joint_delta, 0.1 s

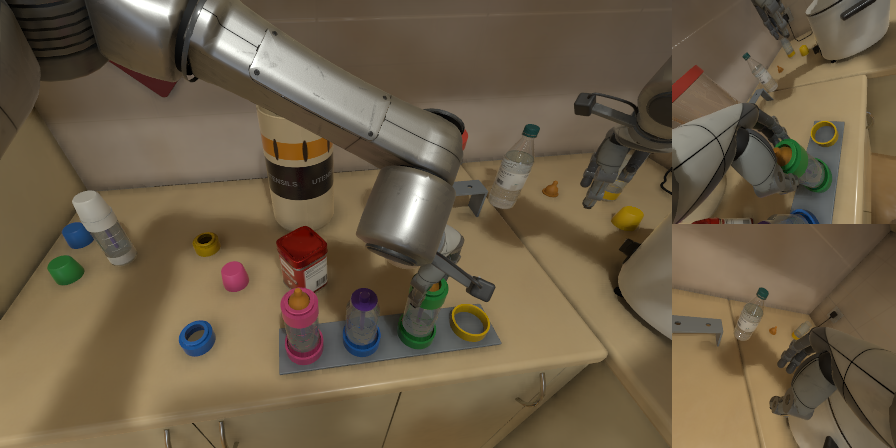R joints 121 104 -117 113 -108 75 -103, 513 -496 224, 0 0 -100, 70 -71 0, 45, tips 14 20 134, 26 81 136, 7 82 135, -11 44 71. L joints 118 19 -95 107 -110 48 -99, 421 -197 139, 1 0 -100, -70 72 0, 47, tips 13 -17 134, 26 -81 136, 7 -80 135, -11 -46 60. Torso joints 741. Base. Head -8 42. Camera 136 -14 547, 73 -10 -67, -14 -99 0

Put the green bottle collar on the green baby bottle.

R500501500498501500498501t500500500i500500500m500499500r500500499 L464533475476586361216485t504463490i498520496m500517495r500500500 T499 B500500500 E501499
